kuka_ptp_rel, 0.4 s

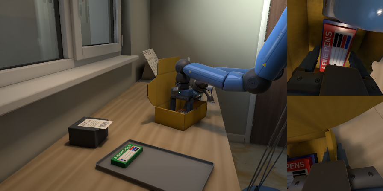R joints -32 11 83 -17 -74 42, 540 -1 25, 44 -6 -89, -14 -99 0, 14. L joints -11 15 85 0 -100 -86, 519 133 42, 0 1 -100, -99 12 0, 78. Torso joints 663. Base. Camera 139 1096 414, 51 -82 -27, -85 -53 1

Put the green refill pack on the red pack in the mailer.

R: PTP_REL {A1 -0.01, A2 0.09, A3 -0.11, A4 -0.01, A5 -0.02, A6 0.00}
R: GRIP(9.7)
L: PTP_REL {A1 5.42, A2 -2.26, A3 17.07, A4 0.05, A5 -7.63, A6 -5.45}
L: GRIP(74.4)
